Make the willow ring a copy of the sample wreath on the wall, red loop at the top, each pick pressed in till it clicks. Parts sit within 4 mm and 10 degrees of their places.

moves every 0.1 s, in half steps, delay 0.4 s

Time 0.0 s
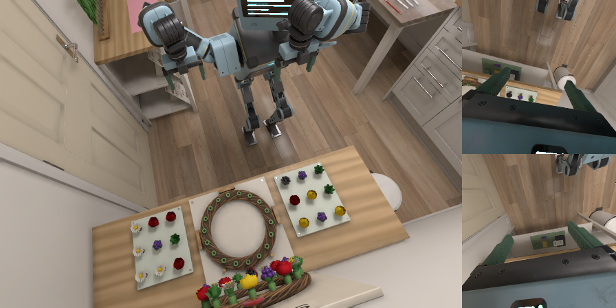C565 R445661402499600500595501531110e410637464 L542656398499600500595501532110e595639440

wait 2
L504500499500496500500
L509502495498492501500
L515502492497486503500
L522504492498480504500e526508496
L528504489497474505500e533512492
L532506485495468507500e539514493
L538506483495462507500e544516496
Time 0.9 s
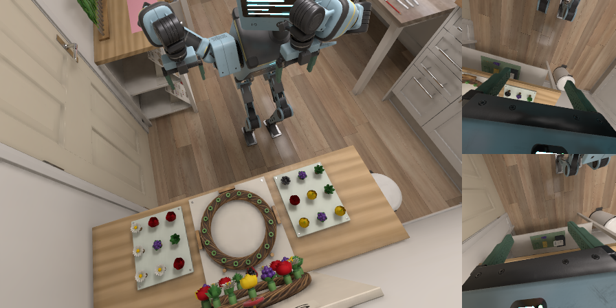C565 R445661402499600500595501531110e410637464 L543657398499600499593502536110e596639440

L545510482497458508500e548518498
L548510482495454510500e555520500
L554512482495448512500e561524500
L556514483495446512500e564526503
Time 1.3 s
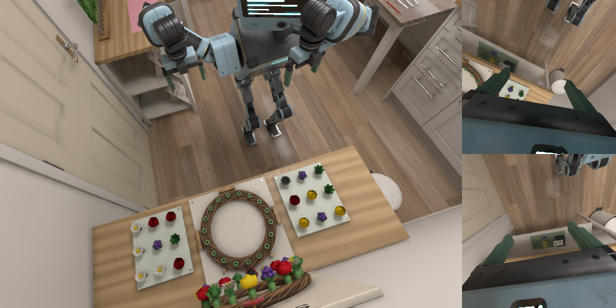C565 R445661402499600500595501531110e410637464 L550658395495600496584507554110e603641439

L561518481496442514500e565532504
L562518483495440515500e566532509
L566522485496436517500e569538512
L568522486496436517500e567538516
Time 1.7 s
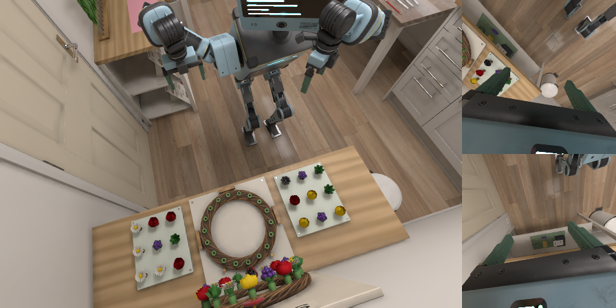C565 R445661402499600500595501531110e410637464 L561660391490599490558515580110e615645439

L567524489497434518500e565538520
L567524492496434520500e565542523
L568524493496434520500e563544527
L567526497497436521500e558538529
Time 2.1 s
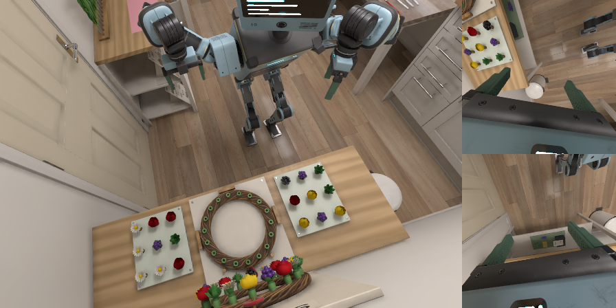C565 R445661402499600500595501531110e410637464 L575665388485597480514522597110e629652440

L564526500496438522500e556538534
L561524503496440522500e550536533
L558522505497444521500e546536534
L555522505496448520500e542532535
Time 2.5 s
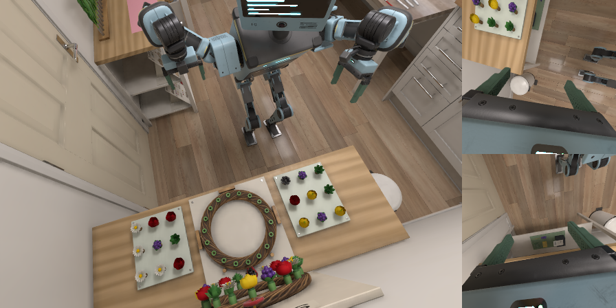C565 R445661402499600500595501531110e410637464 L589670386483594469463523590110e643661445

L549522508497450518500e537534534
L545518509496456517500
L539518508498460515500
L533514508496466514500
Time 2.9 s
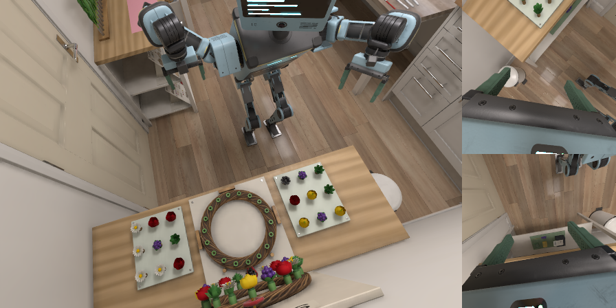C565 R445661402499600500595501531110e410637464 L602675387484590459426516565110e654669452

L528512508498472513500
L522510507498476510500
L515508505498482507500
L511506504498490504500
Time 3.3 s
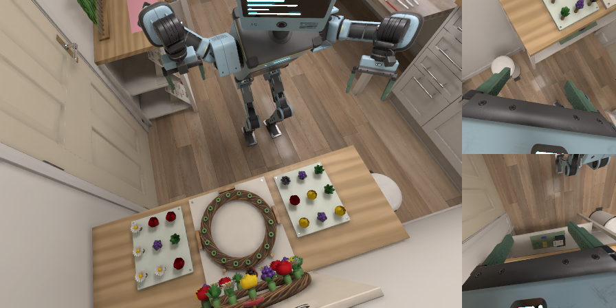C565 R445661402499600500595501531110e410637464 L611679389487587452407506537110e661675460

L507502502500496503500
L503500500500498500500
L500500500
hold
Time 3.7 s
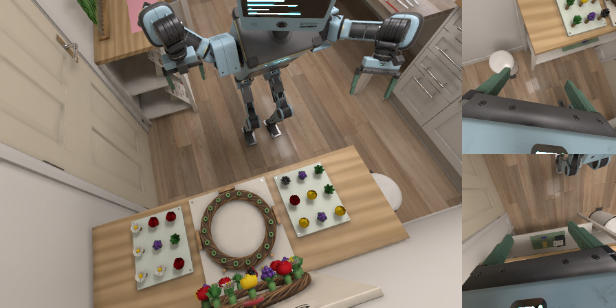C565 R445661402499600500595501531110e410637464 L616681390489585448402501522110e665677464

hold
hold
R499500498499502498500
R497500497497504497500
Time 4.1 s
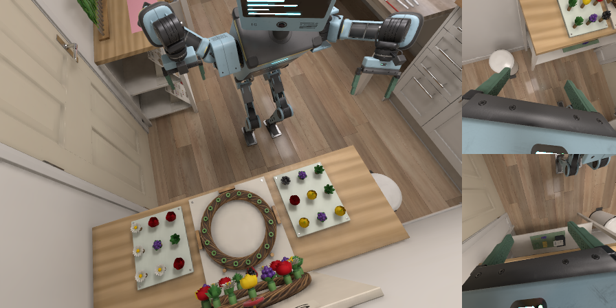C565 R445661402499600500595501531110e410637464 L616681390489585448402500520110e665678465

R495502497496508493500
R492502494494514487500e480524501
R491504489491518484500e475532498
R491504487491520481500e473538500
R490504485492524478500e470542499
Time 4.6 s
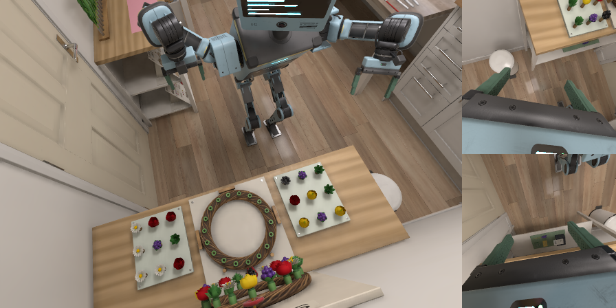C565 R444661402501600498596500529110e410638464 L616681390489585448402500521110e665678465

R490502482490526474500e468550496 Le499506496
R492502478489528470500e467556492
R496504474491530465500e468560488
R501502470494532463500e469564482
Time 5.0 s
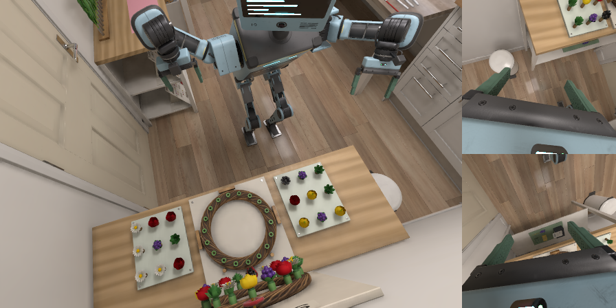C565 R442662400513599492598488516110e405644464 L616681390489585448402500521110e665678465

R504498468497532460500e472568474
R509494465499530456500e477570464
R517490461502528453500e482572458
R525484459506526452500e488568450
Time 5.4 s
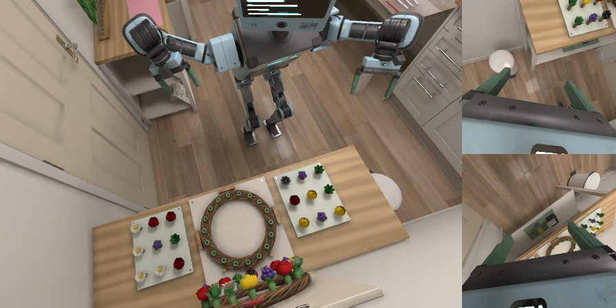C565 R441662395533592480594465496110e398656463 L616681390489585448402500521110e665678464

R534476457508524451500e496562440
R543468458510522451500e502560435
R551460461515518450500e509552426
R560452466517512453500e519540422
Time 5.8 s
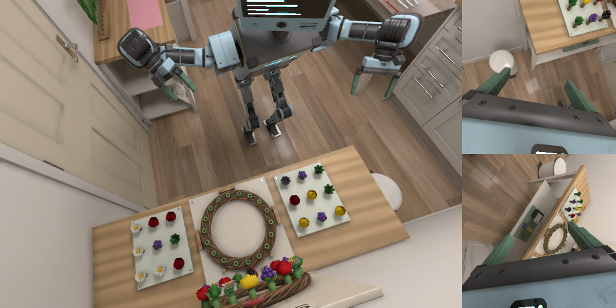C565 R443661387556577470574437477110e393671456 L616681390489585448402500521110e665678465

R570444471519508454500e527528418
R575438474524506458500
R574452470534508465500 L500500500
R566494451547516480500
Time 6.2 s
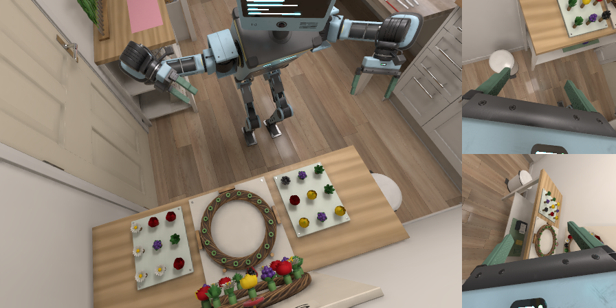C565 R453653378576556466542418461110e393683442 L616681390489585448402500521110e665678465

R554538434557524495500
R546564428559530504500
R541570432558534508500
R541568438552534511500
